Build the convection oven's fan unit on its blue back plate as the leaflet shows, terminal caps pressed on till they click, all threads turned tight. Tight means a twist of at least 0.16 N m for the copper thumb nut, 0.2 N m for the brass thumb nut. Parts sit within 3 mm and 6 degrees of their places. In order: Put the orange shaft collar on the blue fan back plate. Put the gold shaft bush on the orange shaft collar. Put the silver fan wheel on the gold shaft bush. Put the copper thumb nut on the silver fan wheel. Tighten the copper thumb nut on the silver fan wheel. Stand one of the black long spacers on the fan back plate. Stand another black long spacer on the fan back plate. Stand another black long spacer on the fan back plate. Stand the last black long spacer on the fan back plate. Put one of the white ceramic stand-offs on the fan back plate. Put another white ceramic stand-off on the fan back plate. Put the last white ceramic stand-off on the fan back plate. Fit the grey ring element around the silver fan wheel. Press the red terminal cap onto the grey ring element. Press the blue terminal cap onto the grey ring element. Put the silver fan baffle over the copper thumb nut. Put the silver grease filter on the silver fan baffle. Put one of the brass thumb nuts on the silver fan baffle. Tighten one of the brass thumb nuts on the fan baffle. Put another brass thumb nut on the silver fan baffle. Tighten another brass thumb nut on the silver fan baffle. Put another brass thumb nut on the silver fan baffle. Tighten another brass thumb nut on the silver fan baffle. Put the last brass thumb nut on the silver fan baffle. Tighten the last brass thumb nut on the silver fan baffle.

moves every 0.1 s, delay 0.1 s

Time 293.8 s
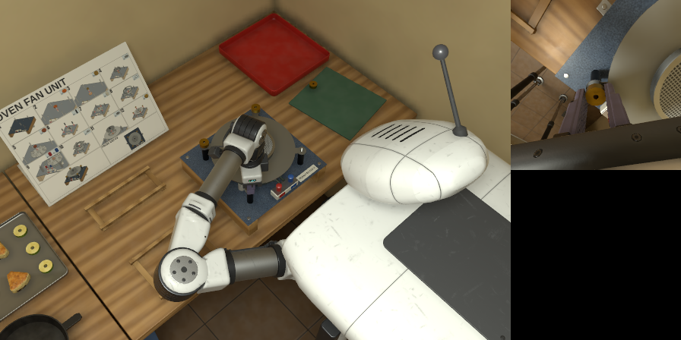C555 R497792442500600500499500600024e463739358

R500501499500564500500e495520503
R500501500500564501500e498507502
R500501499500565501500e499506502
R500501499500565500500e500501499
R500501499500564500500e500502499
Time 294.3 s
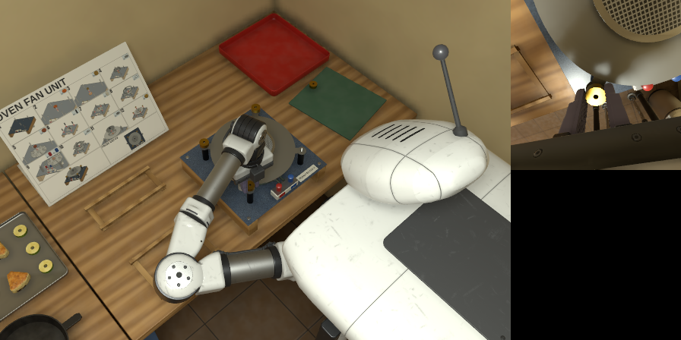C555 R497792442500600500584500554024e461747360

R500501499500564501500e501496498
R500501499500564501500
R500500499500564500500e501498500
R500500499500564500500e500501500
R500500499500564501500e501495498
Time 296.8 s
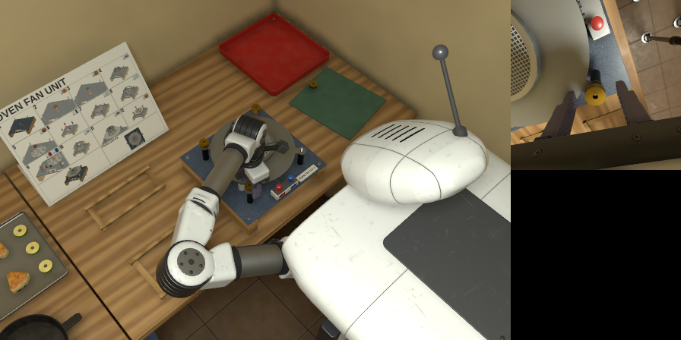C555 R497792442500600499561499421053e467730357

R500500500500436500500e500500500
R500500500500437500500e500500501
R500500500500437500500e499502500
R500500500501436500500e501500500
R500500500501436500500e499504500
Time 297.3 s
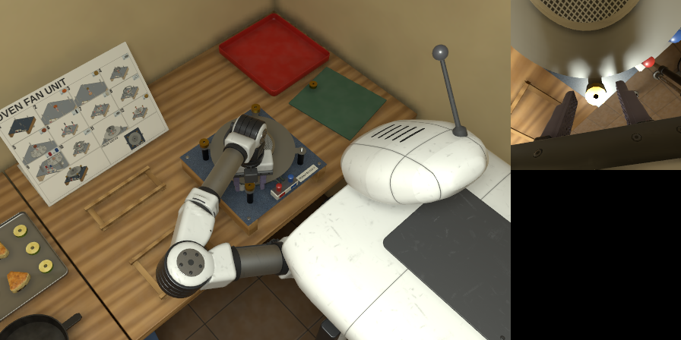C555 R497792442500600499598500520053e467730357

R500500500500436500500e502495499
R501500500500437499500e500500500
R500500500500436500500e501497501
R500500500500436500500e499501500
R500500500500436500460e501497500
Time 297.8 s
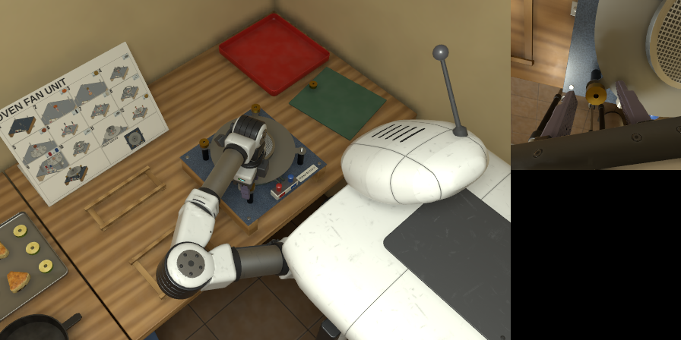C555 R497792442500600500524500597053e467730357

R500500500500437500460
R500500500500441500460e509479499
R500500500500461500500
R500500500500484500460
R500500500500497500469
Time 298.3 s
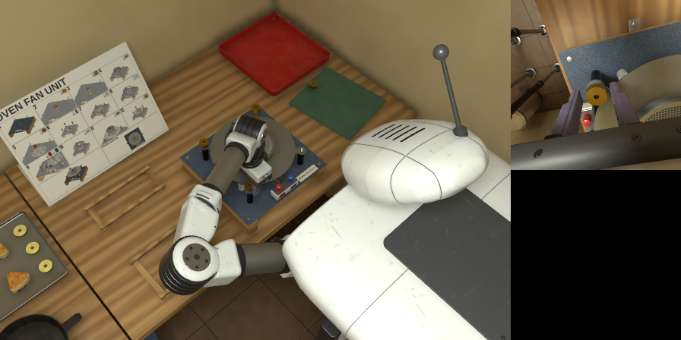C555 R498792442500600500431500573031e469723357

hold
hold
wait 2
R500500500500525500500
R500500500500550500500
R500500500500563500500e487532502
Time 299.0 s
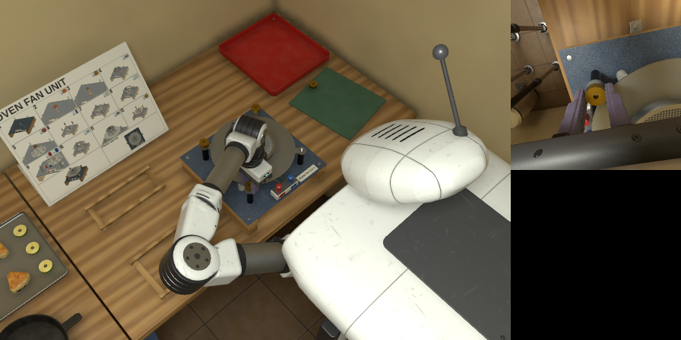C555 R497792442500600500431500572025e469724357

R500500499500564500500
R500500499500564500500
R500500499500564500500
R500500500500564500500e491529507
R500500500500564500500
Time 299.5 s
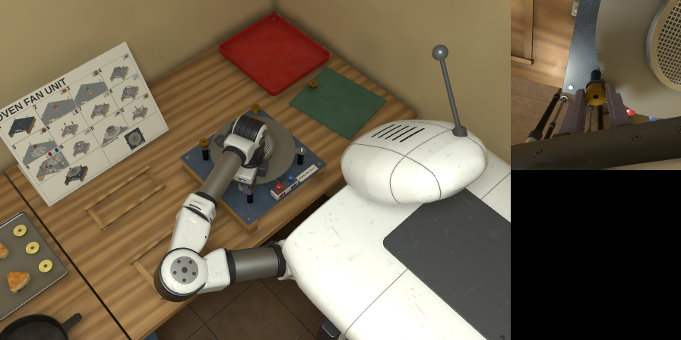C555 R497792442500600500543500590025e463739358

R500500500500563500500e495519504
R500500499500563501500e499506502
R500500499500564501500e499506502
R500500499500564500500e501498500
R500500500500564500500e500501501
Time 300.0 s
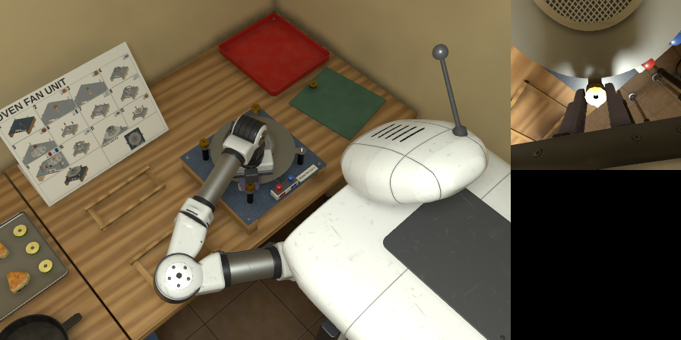C555 R497792442500600500600500500025e461748360

R500500500500564501500e501495499
R500500500500564500500
R500500499500563500500e501497499
R500499499500564501500e500501502
R500499499500564501500e501495499
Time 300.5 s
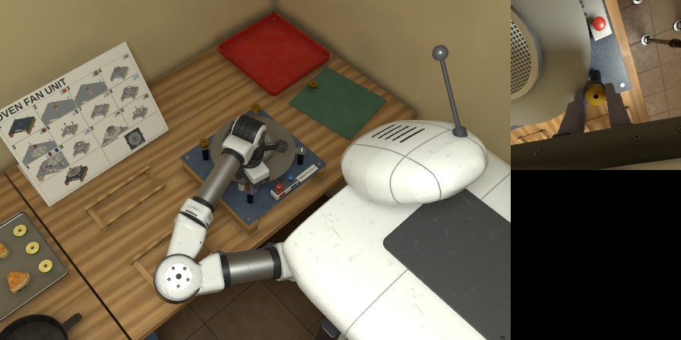C555 R497792442500600500544500410025e461748360

R500499500500564500500e500500501
R500499499500563500500e502494499
R500499499500564500500e500501500
R500499499500564500500e500501499
R500499499500564500500e500502501
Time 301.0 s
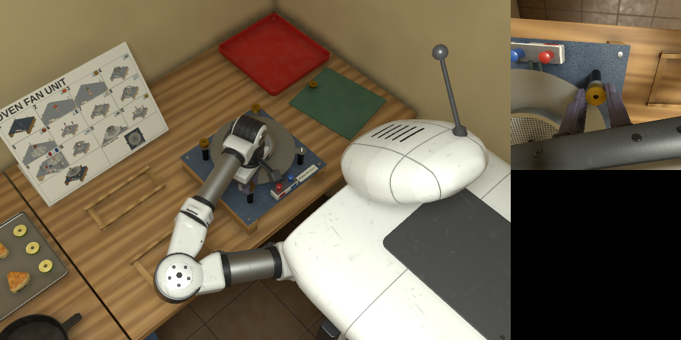C555 R497792442500600500438500422025e461747360

R500499499500555500527
R500499499500514500500
R500499499500468500500
R500499499500442500500
R500499499499436500500e507471494
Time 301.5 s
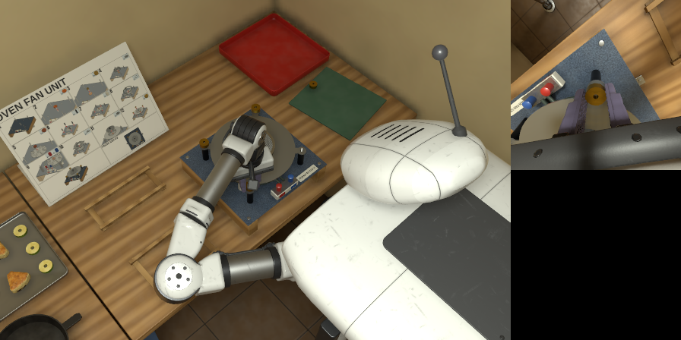C555 R497792442500600500409500459025e461747360

R500500500500436500500
R500500501500436500500
R500500500500436500500e511469495
R500500500500436499500e507481497
R500500500501437499500e505491498
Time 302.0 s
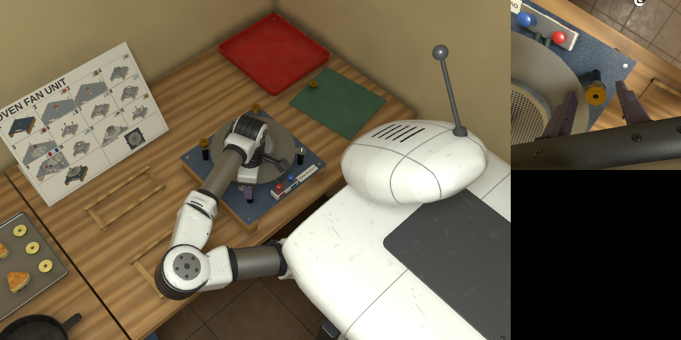C555 R497792442500600500487500401052e466732358

R500500500501437499500e500503499
R500500500500436500500e501497499
R500500500500436500500e500500501
R500500500500437500500e501497499
R500500500500437500500e499502500
